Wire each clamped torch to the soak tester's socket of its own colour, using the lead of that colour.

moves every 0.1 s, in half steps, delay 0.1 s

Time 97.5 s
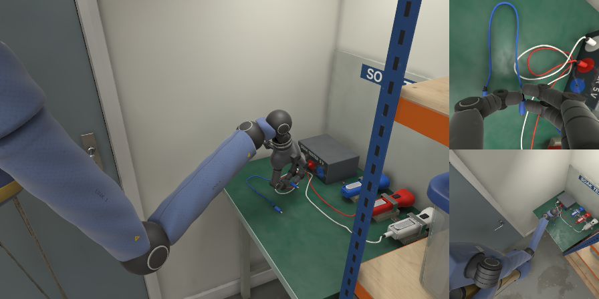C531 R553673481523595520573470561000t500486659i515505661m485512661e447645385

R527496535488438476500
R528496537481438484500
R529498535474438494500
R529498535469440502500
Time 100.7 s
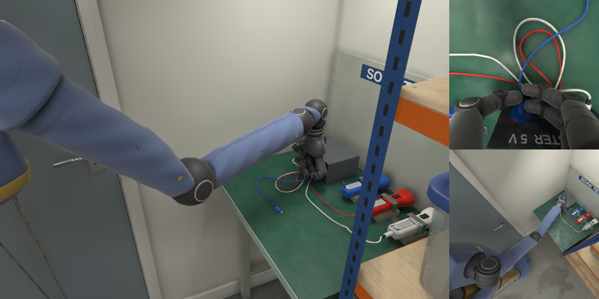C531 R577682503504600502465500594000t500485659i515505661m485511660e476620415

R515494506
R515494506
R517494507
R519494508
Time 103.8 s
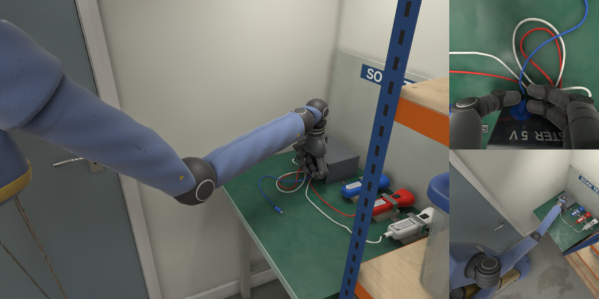C531 R578682503504600502465500594010t500483658i515514659m485515660e477620415

Rt500499500
R496492498t500498500i500505500m500502500
R489474495501502498500t500498500
R479456487504508495500
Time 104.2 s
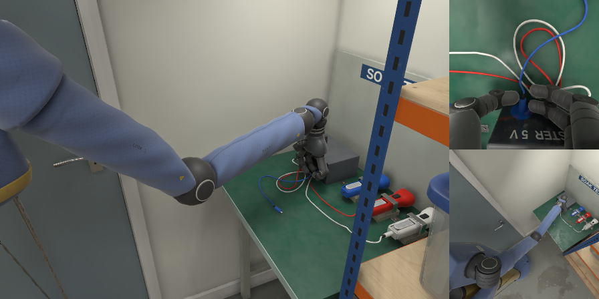C531 R577681503504600502465500594018t500479659i515520660m485519660e477620415

R462448472513524490500i500500501
R447450459521538485500i500499500m500501500
R440464452528546483500
R440482450531550482500i500499500
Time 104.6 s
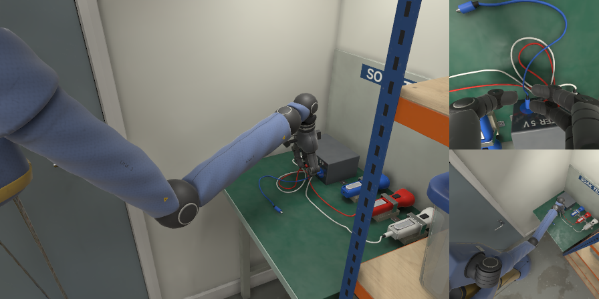C531 R569671497514598512484490598020t500478659i515522660m485520660e466631406

R443496449531554489500i500499500
R443500449528556496500
R443502449521556506500
R443506449513556516500
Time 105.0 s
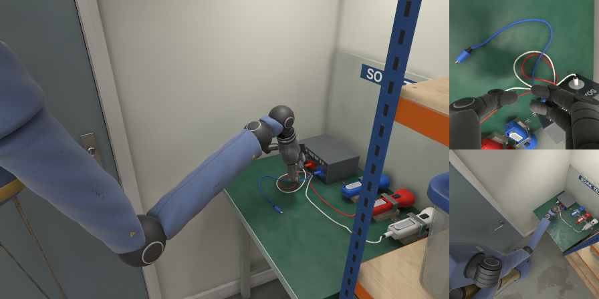C531 R558669486528593524522469593020t500478659i515521660m485521660e447644390

R445508450503556525500
R450508454494554532500
R453514457488552536500
R456520460484550534500
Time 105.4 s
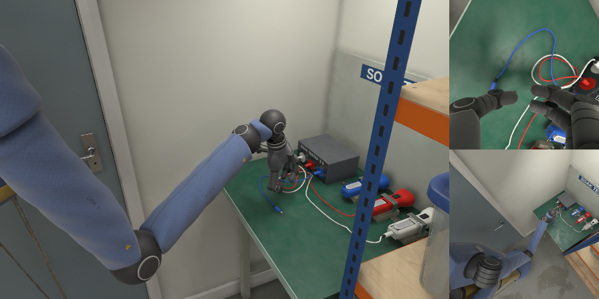C531 R547672476518597516562476575020t500478659i515521660m485521660e446647380

R460532465482544529500
R468542472484534524500
R479542483490522515500
R489534491494510509500
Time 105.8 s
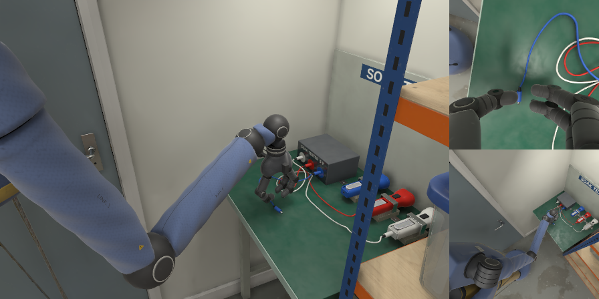C531 R539680469502600502584497554020t500478659i515521660m485521660e454645375

R493518495497504503500
hold
hold
hold
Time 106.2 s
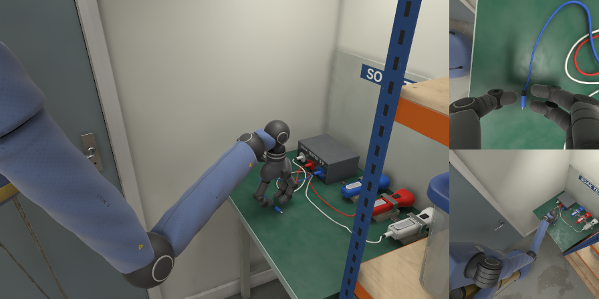C531 R538684468500600500586500552020t500478659i515521660m485521660e454645376

R498498499500498500500
R501504498500496500500
R499508497500494500500
R498508499
R498508499
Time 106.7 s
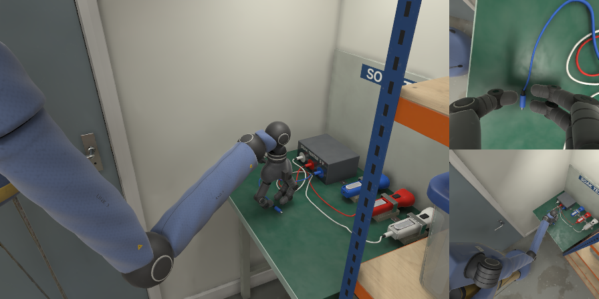C531 R538685468500600500584501554020t500478659i515521660m485521660e453645376

R498506499
R498506499
R498504499
R498506499
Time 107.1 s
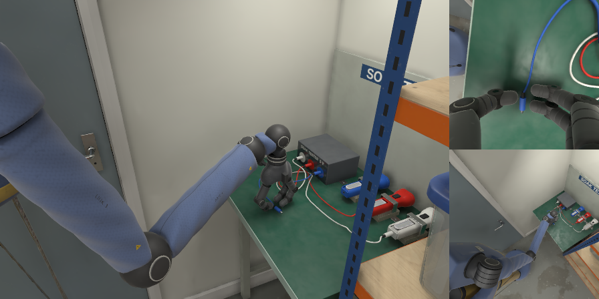C531 R538687468500600500584501554020t500478659i515521660m485521660e452645377

R498506499
R498506499
R498506499
R496506498
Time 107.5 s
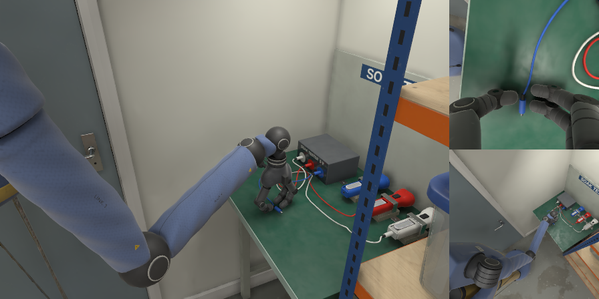C531 R538689468500600500584501554020t500478659i515521660m485521660e451646377

R498496499
R498496499
hold
hold
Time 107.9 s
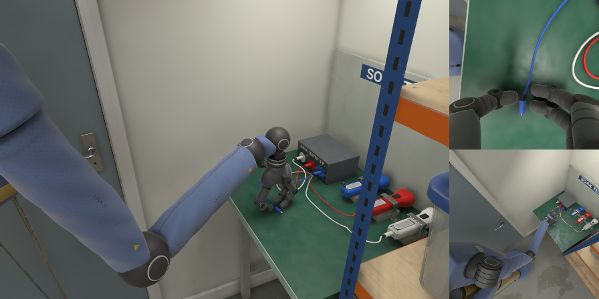C531 R539689468500600500584500554020t500478659i515521660m485521660e451646377

hold
hold
R496498498t500505500i500495500m500495500
hold
Ri500495500m500495500
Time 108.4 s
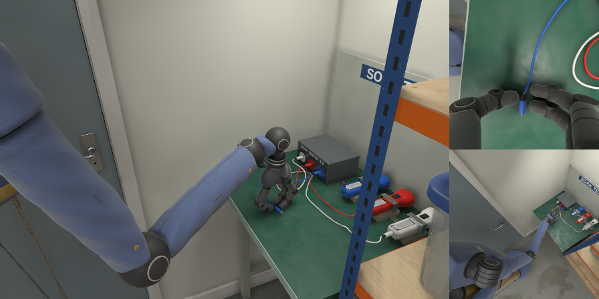C531 R538689468500600500584500554016t500480659i515518660m485519660e451646377

Rt500503500i500495500m500495500
Rt500503500i500495500m500495500
Rt500503500i500495500m500495500
Rt500499500i500495500m500495500
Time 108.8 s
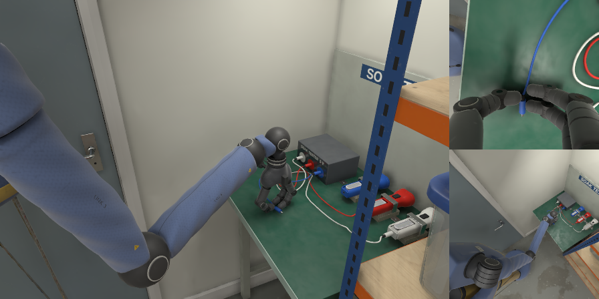C531 R538689468500600500584500554007t500484659i515513660m485513660e451646377

Ri500495500m500501500
Ri500495500
Ri500495500m500502500
Ri500494500
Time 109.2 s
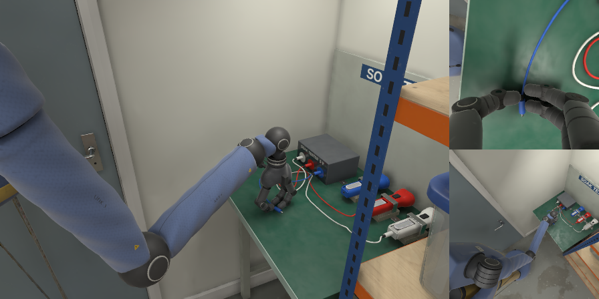C531 R538689468500600500584500554006t500483659i515508660m485513660e451646377

Rt500501500i500499500m500499500
Rt500505498i500498498m500497498
Rm500496498
Rt500505498i500498498
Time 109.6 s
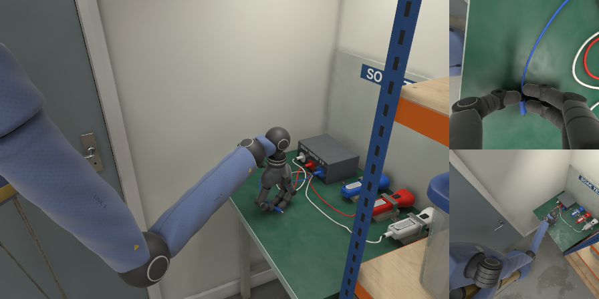C531 R538689467500600500584500554004t500484659i515507660m485513660e451646377

Ri500497498
Rt500505498m500496499
Ri500496498
Rt500505497m500495498
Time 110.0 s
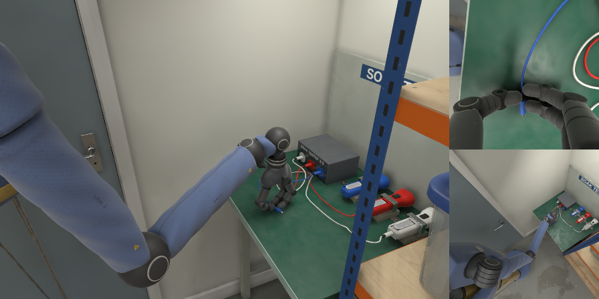C531 R538689468500600500584500554002t500485658i515507660m485512660e451646377

Rt500506497i500495498
Rm500494498
R498494499t500507497i500495498
R498482499501500498500t500507496i500494497m500493497
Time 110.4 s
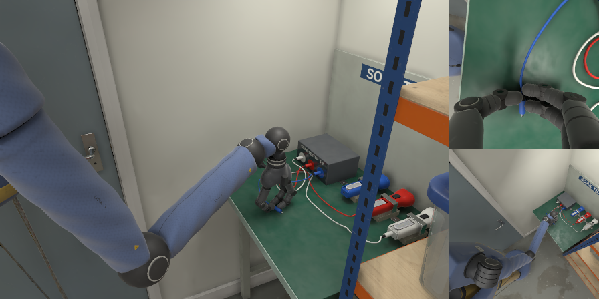C531 R538689468500600500584500554001t500486658i515506660m485512660e451646377

R501466498502496496500t500508496
R507446499504490491500i500493496m500492496
R515434500505482483500t500509495
R526440500506470470500i500493496
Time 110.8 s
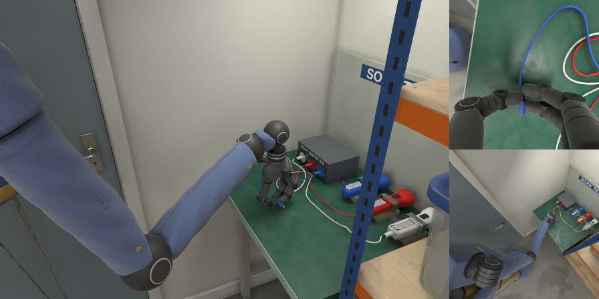C531 R540681467505600502581495558000t500486658i515505660m485511660e452645375

R536456497505462461500t500510495i500492496m500491496
R542472498503458456500t500510494
R544484498500458457500t500511494i500491495
R550492499494454461500m500490495
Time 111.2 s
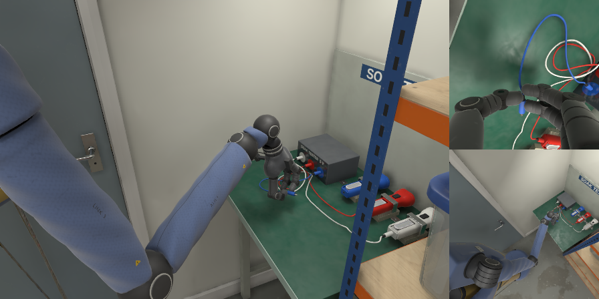C531 R549673467531595509557474578000t500486658i515505660m485511660e454646364

R556496499487450469500t500512493i500491494
R562496501481448484500i500490494m500489494
R566496501475448498500t500513492
R564496502475452514500m500488494
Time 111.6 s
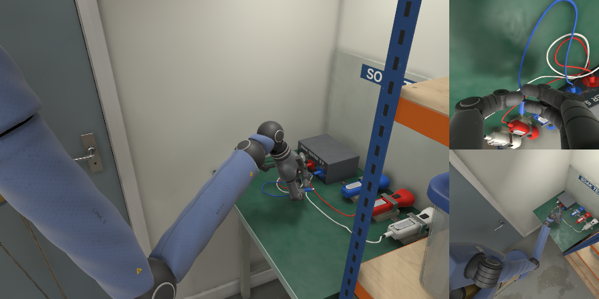C531 R563673468543589513520477595000t500487659i515504660m485511660e457645358

R558498502474454526500t500514492i500489494
R555504503476456533500t500514491i500489493
R557510504478458534500t500515491i500488493m500487494
R552520504484464530500t500515490m500487493
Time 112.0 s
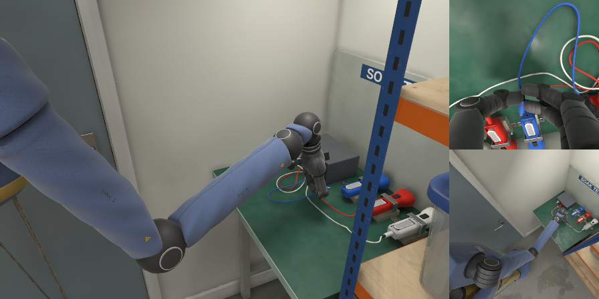C531 R575674468520598507488495599000t500487659i515504660m485511660e460641383

R548528504488472525500t500516490i500488492m500486493
R533528505492484514500i500487492
R517522505496494505500t500517489m500486492
R504510502500498500500i500487491m500485492
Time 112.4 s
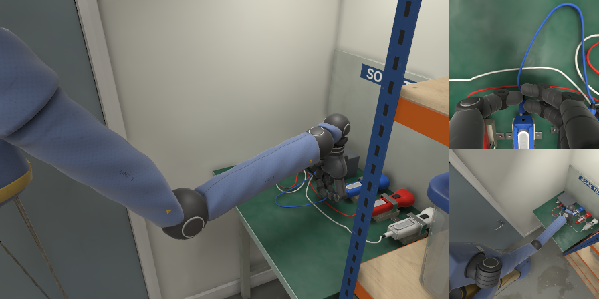C531 R584681469503600501471500596000t500487659i515504660m485510660e472631397

Rt500516490i500488492m500486493
Rt500513492i500490494m500489494
Rt500510494i500492496m500491496
Ri500492495
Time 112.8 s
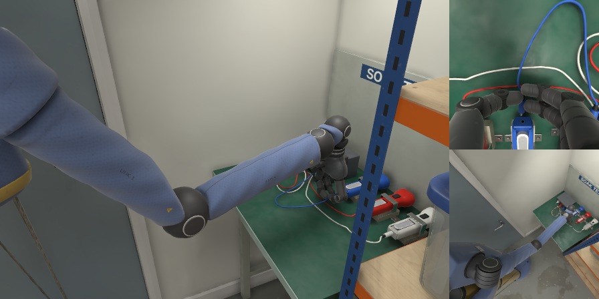C531 R584682469503600502470499595000t500487659i515504660m485510660e473630398

R503496499501492498500
R506494500502484496500
R507494503502484496500
R507494503
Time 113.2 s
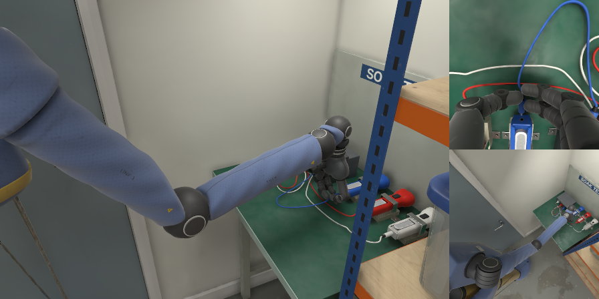C531 R586682470505600503463499593000t500487659i515504661m485510660e473630398

R509494504
R507496503
R506496502
R504496502
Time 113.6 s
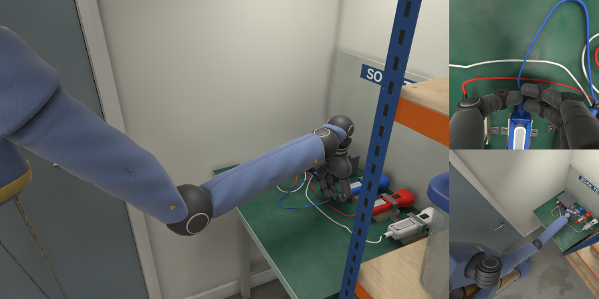C531 R588682471505600503461499592000t500487659i515504661m485510660e475629398

R504496502t500512493i500491494m500489495
R506496502t500514491i500489493m500488494
R507496503t500516489i500487491m500486492
R509496504t500518488i500486491m500484491
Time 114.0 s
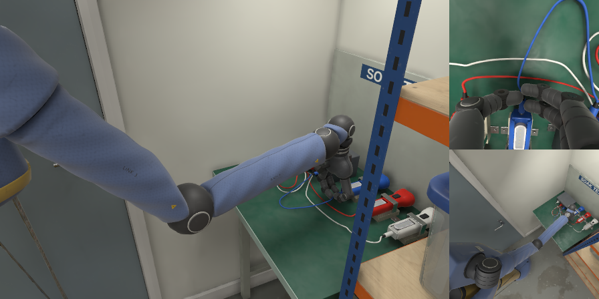C531 R589682471505600503461499592000t500487659i515504661m485510661e476628399

R511496505t500520486i500485489m500483490
R511494505t500521485i500484488m500482489
R513494505i500484489
R511496505
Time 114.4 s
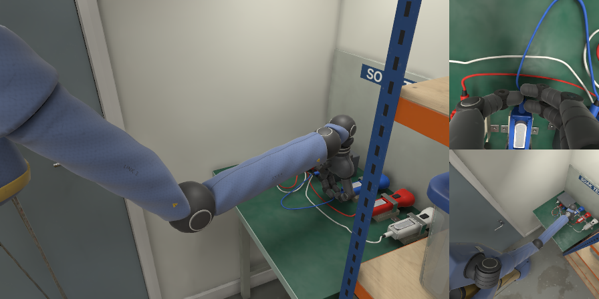C531 R590682471505600503461499592000t500487659i515503660m485510660e477627399

R513494505m500482490
R515494506
R519494508
R498498499
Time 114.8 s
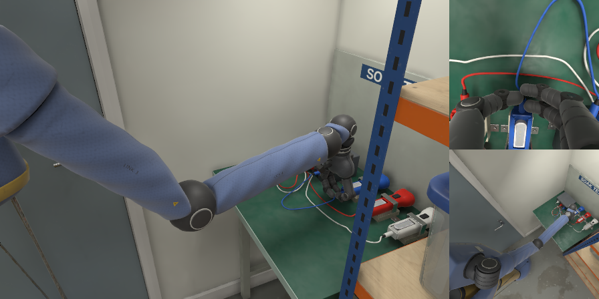C531 R590682471505600503461500592000t500487659i515503660m485510660e478627399

R498498499
hold
hold
hold
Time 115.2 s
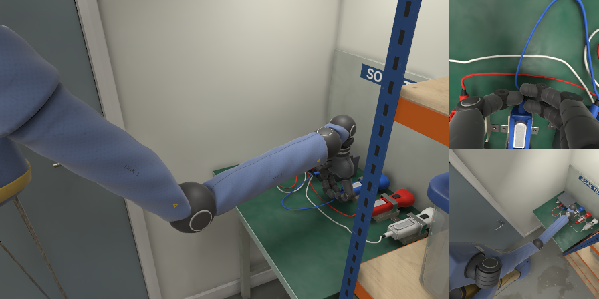C531 R590682471506600503461499592000t500487659i515502660m485510660e477628399

hold
R498494499
R494494498
hold
hold
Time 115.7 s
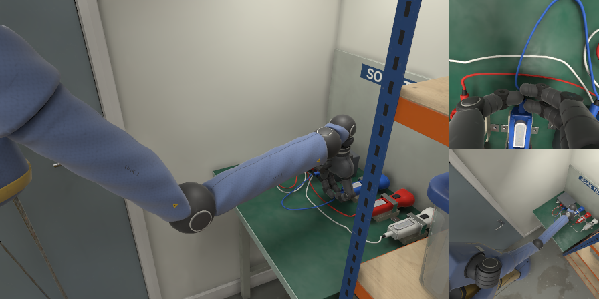C531 R590682471505600503461499592000t500487659i515502660m485510660e477628399

Rt500519487i500487491m500484491
Rt500509492i500498495m500493495
Rt500498498i500511499m500503499
Rt500493500i500515500m500507500
Rt500493500i500514501m500507500
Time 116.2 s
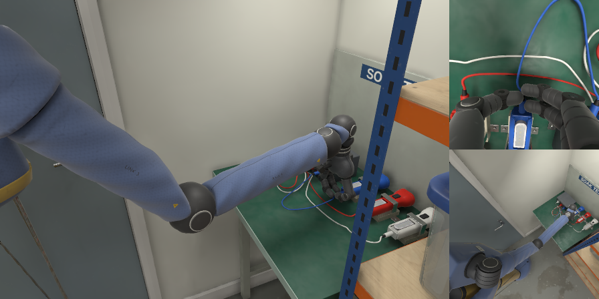C531 R590682471505600503461499592000t500487659i515506659m485512660e477628399

Rm500506501
Rt500498500i500503500m500502500
hold
R493484497501498498500t500493500i500507500m500507500
